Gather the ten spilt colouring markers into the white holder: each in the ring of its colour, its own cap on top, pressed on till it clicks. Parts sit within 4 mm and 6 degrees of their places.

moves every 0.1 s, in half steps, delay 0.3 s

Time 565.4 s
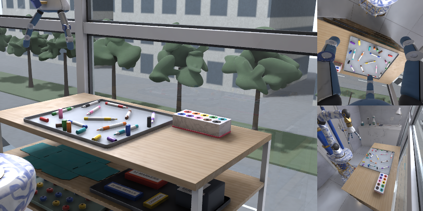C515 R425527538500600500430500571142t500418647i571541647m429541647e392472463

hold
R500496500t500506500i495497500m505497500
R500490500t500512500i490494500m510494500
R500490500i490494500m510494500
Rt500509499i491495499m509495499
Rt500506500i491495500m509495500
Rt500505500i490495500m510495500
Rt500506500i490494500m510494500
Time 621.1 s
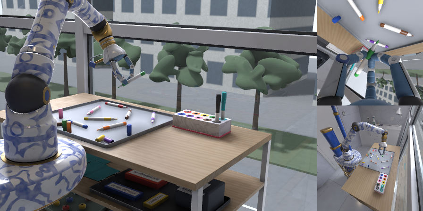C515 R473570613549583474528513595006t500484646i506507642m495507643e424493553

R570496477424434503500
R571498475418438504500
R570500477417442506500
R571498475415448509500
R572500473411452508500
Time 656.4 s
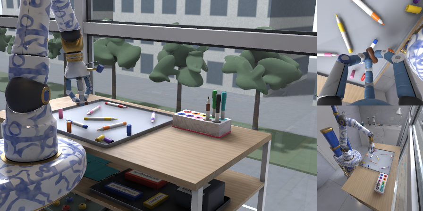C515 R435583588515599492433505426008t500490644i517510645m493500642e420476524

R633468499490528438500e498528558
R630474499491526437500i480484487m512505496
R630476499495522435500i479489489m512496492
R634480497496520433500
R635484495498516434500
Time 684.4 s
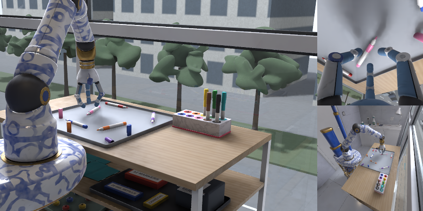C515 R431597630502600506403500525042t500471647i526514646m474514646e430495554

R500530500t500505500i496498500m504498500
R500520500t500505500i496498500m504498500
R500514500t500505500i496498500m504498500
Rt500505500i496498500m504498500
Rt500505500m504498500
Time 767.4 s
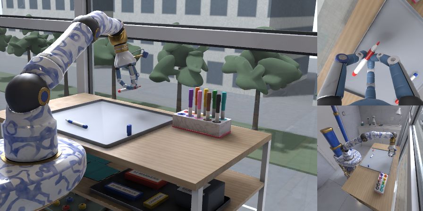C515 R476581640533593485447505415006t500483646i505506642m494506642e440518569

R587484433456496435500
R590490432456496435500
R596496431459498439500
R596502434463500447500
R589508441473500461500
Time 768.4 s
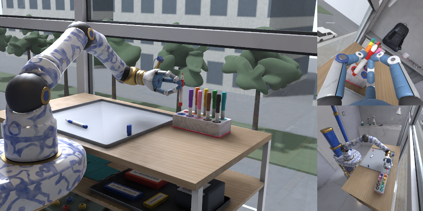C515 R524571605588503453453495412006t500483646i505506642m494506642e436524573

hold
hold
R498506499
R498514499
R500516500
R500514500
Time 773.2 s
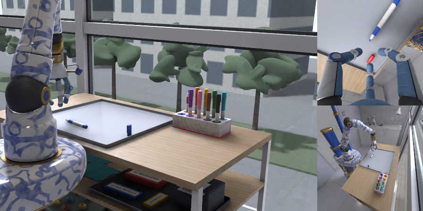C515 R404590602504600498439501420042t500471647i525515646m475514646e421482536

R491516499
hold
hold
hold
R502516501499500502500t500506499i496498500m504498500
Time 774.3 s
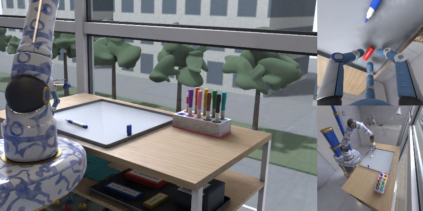C515 R394602602500600500439500421034t500476646i522513646m478513646e418486544

Rt500504500m503498500
Rt500504500i496498500
Rt500499500m503498500
Ri501500500m504498500
Rm504497500
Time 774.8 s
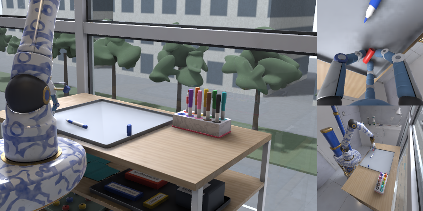C515 R394605602500600500438500421024t500481646i518510646m482511646e418487546

hold
Rm503498500
Rm503498500
hold
Rm503497500
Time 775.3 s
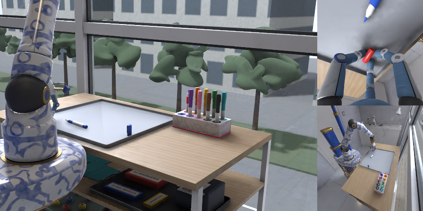C515 R394605602500600500438500421022t500480646i517510646m485509646e418487546

hold
Rm503497500
Rm504497500
Rt500503499i497498499m503498499
Rt500509496i489494495m510493494
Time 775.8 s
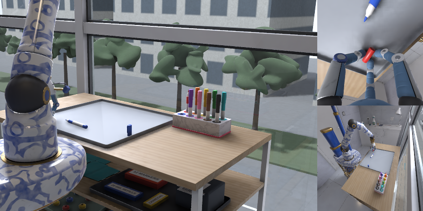C515 R394605602500600500438500421021t500480646i517510646m487508646e418487546

Rt500516493i482490490m517489489
Rt500517492i482489489m519488487
Ri487491492
R502504497i490492493m512488490
R504492498
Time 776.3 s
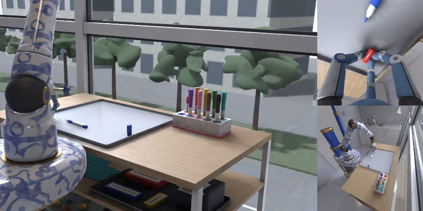C515 R394605602500600500438500421010t500481645i508507642m494507643e418487546

R508476498
R526450500498500499500
R547430502498500496500
R578420506493498486500
R604420509488496475500
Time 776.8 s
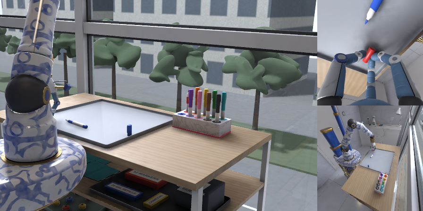C515 R396601602500600500438500421009t500482646i507507642m495507643e419486544

R618430510481496466500
R625440510477496459500
R629450511473496454500
R630456509472496451500
R633462509472496448500
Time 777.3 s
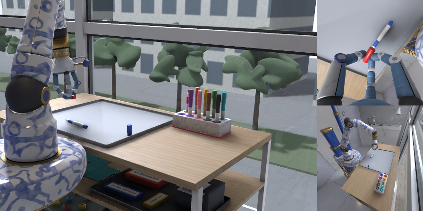C515 R421582603519598490441503420009t500482646i507507642m495507643e422482537

R632466510472496448500
R632472510470496447500e496540553
R632476507470496447500
R635480505470496447500
R637484506469496449500
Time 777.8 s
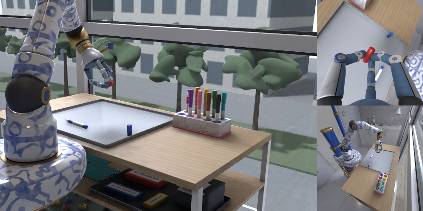C515 R456571605557576469446507416009t500482646i507507642m495507643e424489548

R636488504468496450500
R638492502470496451500t500517492i491492494m511487491
R641498500473496454500
R638506497475496457500
R621512494480496468500
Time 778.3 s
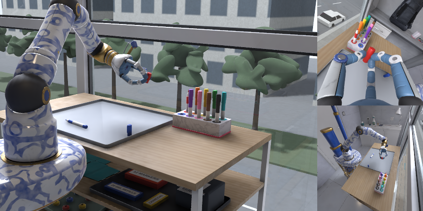C515 R493565605583533455451505413008t500482646i507507642m495507643e427502561

R600516489487496480500
R567518489
R540516490
R518510495
hold
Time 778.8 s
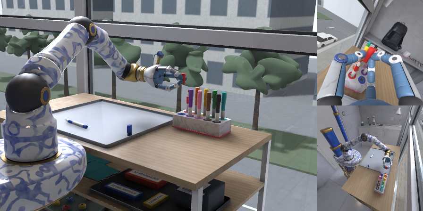C515 R525566602588502453453503412008t500482646i508506642m495507643e437519570

hold
hold
R500508500501500498500
R500516500
R500522500501500498500
R500524500
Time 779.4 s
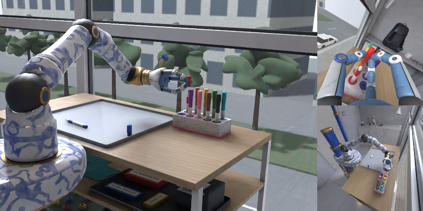C515 R528568601589501454454503411008t500482646i508506642m495507643e440521571

R500524500
R500526500
R500524500
R500520500
R500516500
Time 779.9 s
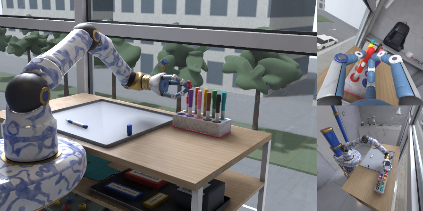C515 R528574601589501454454504411008t500482646i508506642m495507643e440525572

R500510500t500517491m510486491
R500506500
hold
hold
R500502500t500509496i495496497m505494496
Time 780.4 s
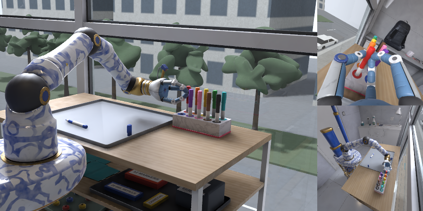C515 R528578601589500454454504411008t500481646i508506642m496507643e440528573

R499500502t500501500i499500500m501500500
R495498504t500499500i501500500m499500500
R489496505t500499500i501501500m499500500
R484492506t500498499i502501499m498500499
R477488509504500501500t500498499i503501500m498501499
R465480510523502501500t500492500i510505502m486506502
R455476511545504501500t500492501i513506504m484507503
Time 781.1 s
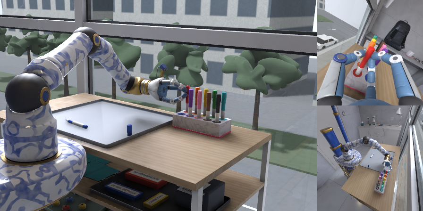C515 R527578602589501454454504411012t500479647i509507643m494508644e440528573

R447476508569508500500t500495500i512506503m485506503
R443480503585514498500t500498500i508504502m491503501
R442484498592522498500m495501501
R440488497592528498500
R438492495592536498500i502500501
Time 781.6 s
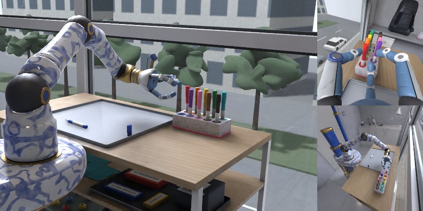C515 R515573605587519454450538422037t500471646i522513645m479514646e435519571

R435496493589542499500m499500500
R432500494587546499500
R431500493583552502500
R430504490579558504500
R428506489573562505500
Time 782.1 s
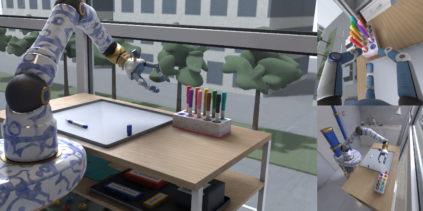C515 R498572604575553460440579492042t500471646i526514647m475515646e431502561

R423508490569564507500
R420510491566568510500
R418514487559572512500
R416518486553572514500
R411522487549574516500
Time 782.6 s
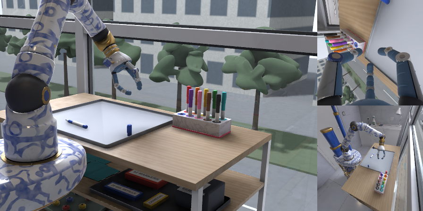C515 R478574602554579471458555572042t500471646i526514647m475515646e426491550

R409524486544576517500
R406528486537576520500
R403532484533574522500
R398540483529570521500
R398546483523562520500
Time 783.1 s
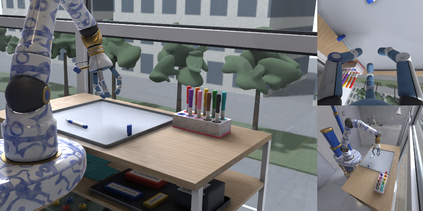C515 R453580599528595484515512598042t500471646i526514647m475515646e422483539

R409550486513546516500
R427550488507528512500
R454544494503514507500
R478532497
R494516498
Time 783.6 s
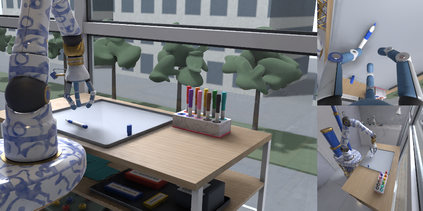C515 R427591596507600494564500577042t500471646i526514647m475515646e417480533

R498506499
hold
hold
R501514498t500502500i497499500m502499500
R501530498500498500500t500504500i495498500m504498500
R501534498t500504500
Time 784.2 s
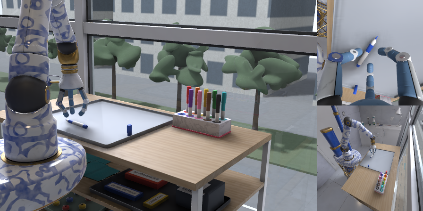C515 R422597596505600495566500575042t500471646i526514647m475515646e416481536

R501530498t500504500i495497500m504498500
R500520500t500504500i495497500m504498500
R500514500t500504500i495497500m504498500
Rt500504500i496498500m504498500
Rt500504500i496498500m504498500
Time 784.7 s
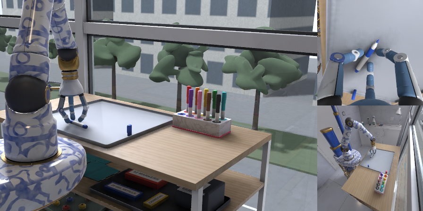C515 R422603595505600495566500575034t500475646i521512647m478513646e416483540

Rt500504500i497498501m504497500
R501506498t500504500i497498501m504497500
Rt500502500i497498501m504497500
Rt500499500i502501501m504497500
Rm505497500
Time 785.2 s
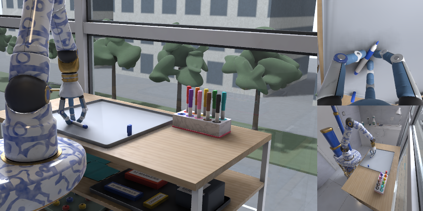C515 R422605595505600496566500575021t500481646i514509646m484510646e416483540

Rm505497499
Rm505496499
Rm505496499
Rm505496499
Rm505496499
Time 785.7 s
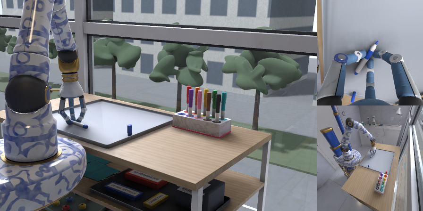C515 R422605595505600496566500575017t500481646i513508646m488508647e416484540

Rm506496499
hold
Rt500503499i497499499m505496497
Rt500512494i486492492m514491490
Rt500520490i477487485m522486482
Rt500522488i477487483m525483478
Ri481489486m523483480
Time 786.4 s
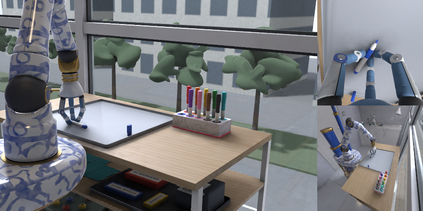C515 R422605595505600495566500575014t500480646i513508646m493506647e416484540

Rt500521489
hold
R502498501
R503488499
R510468499
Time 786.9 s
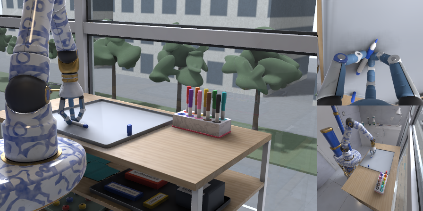C515 R422605595505600495566500575006t500482645i507504642m496506645e416484541

R523442501498496499500
R541428503496484495500
R562428505487460487500
R575434506479438481500
R578446508471424479500
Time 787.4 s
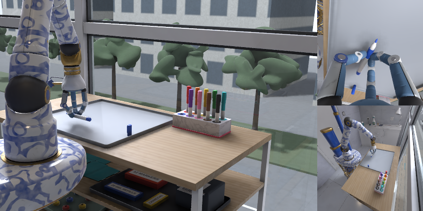C515 R426596595506600495564500577006t500482645i507505642m497506645e417481537

R575458506465418477500
R575468506458416477500
R572474507453418481500
R570476506446422484500
R570480506442424486500
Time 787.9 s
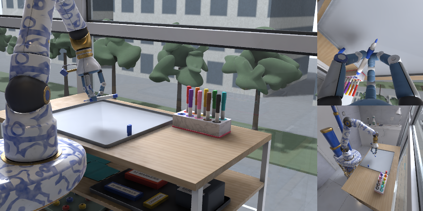C515 R446581596529594483508516598006t500482645i507505642m497506645e419481536

R570484506438426488500
R569486505433430489500
R570488503429434492500
R570490503424438496500
R570492503421444496500
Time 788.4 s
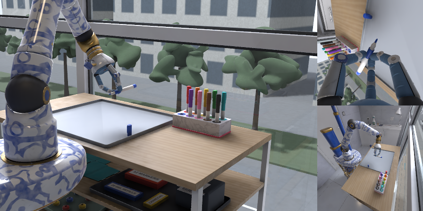C515 R466575597556577469451561563006t500482645i507505642m497506645e422486544

R573494502417448498500
R575494502415454499500
R577496500413458501500
R577500500412464502500
R580502498410470503500
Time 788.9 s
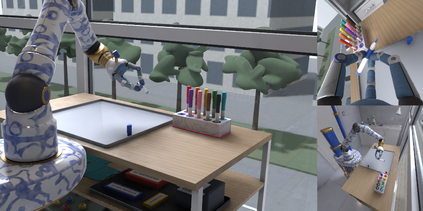C515 R485572597576549458439576479006t500482645i507505642m497506645e426495554

R587504495410478503500
R588508493418484504500
R586514489438488503500
R574516486460492502500
R551514488480496501500
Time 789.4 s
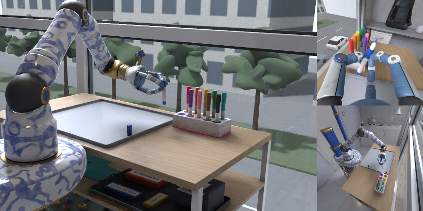C515 R507571596587517453450530418006t500482645i507505642m497506645e432507564

R530512491
hold
R504502498
hold
hold
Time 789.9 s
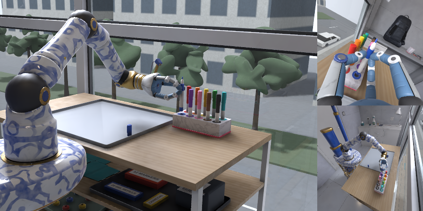C515 R521574593588507454453507412006t500482645i507505642m497506645e439514567

R500506500503500499500
R499514502
R499518502
R500516500
hold
R500502500
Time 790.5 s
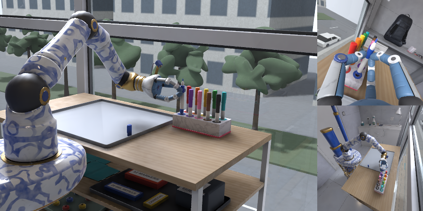C515 R521576593589507454454509412006t500482645i507505642m497506645e439515567

hold
hold
R501510498
R501522498
R500536500
R499544502
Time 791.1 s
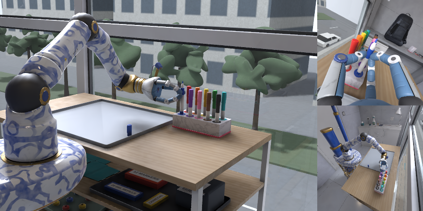C515 R521578593589507454454509412006t500482645i507505642m497506645e439517568

R500534500
R500520500
R500508500
hold
hold
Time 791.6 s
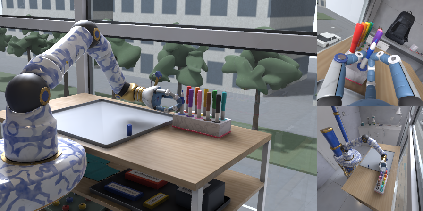C515 R521586593589507454454509412006t500482645i507505642m497506645e440522571

hold
Rt500510496i490494494m512490491
R497498501t500501500i499500500m501500500
R494496501t500499500i501501500m499500500
R491494503t500499500i501501500m499501500
R483490508t500499499i502501499m499500499
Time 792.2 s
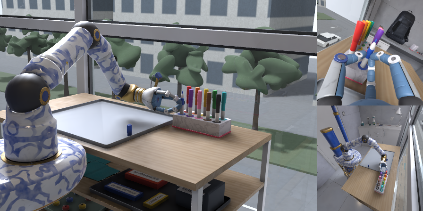C515 R521587593589507454454509412007t500482646i507505643m496506645e440523571

R476484511503500502500t500498499i502501500m498501499
R464472507519502515500t500491500i510506502m487505500
R452460500536504529500t500488501i514507503m482508501
R447456482555510543500t500491501i513507503m483507501
R447462468569516555500t500497501i509504502
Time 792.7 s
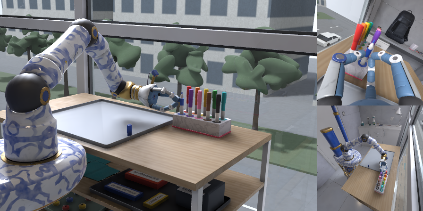C515 R517585595588510454453510412012t500479645i510507643m494508645e439521571

R444470454573524560500t500501500
R441480444571530563500t500502500m498500500
R439492436565536564500t500501500i502501500
R439504429560538566500
R435518421553540566500
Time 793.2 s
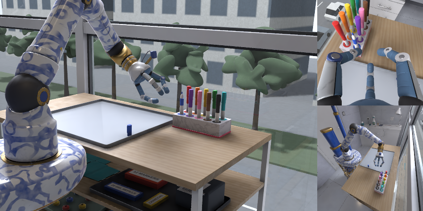C515 R502577589565568466433530432042t500470646i524514646m475515646e438492548

R436530419543538562500
R444544429530530549500
R454552443519520534500
R470548466508510517500
R487536484503504507500
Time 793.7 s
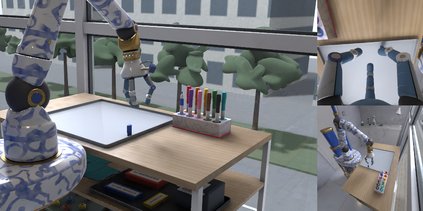C515 R483581570512599495405510471043t500471646i526515646m475515646e436477518

R496520495
hold
hold
hold
R500514500499500502500t500504500i496498500m503498500
